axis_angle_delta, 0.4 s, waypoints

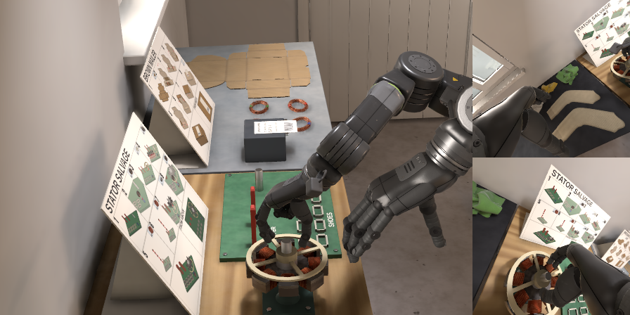R 655 -63 150, 0 0 -100, 91 -42 0, 50, tips 15 14 124, 24 79 125, 6 79 126, -10 40 66, -22 39 60. L 527 283 360, 0 0 -100, -100 0 0, 96, tips 15 12 123, 21 -106 124, 4 -106 125, -13 -107 122, -28 -104 102. Base. Camera 723 1145 939, 1 -89 -45, -100 1 -5

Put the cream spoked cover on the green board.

right position: 0.0 0.0 -3.0; gripper: 3.3; thumb: 0.0 1.0 0.1; index: 0.0 -1.0 0.1; middle: 0.0 -1.1 -0.1; ring: 0.0 0.0 0.0; little: 0.0 0.0 0.0
left position: 0.0 0.0 0.0; rotation: 0.91 0.42 0.00 0.1
base: 0.0 0.0 0.0
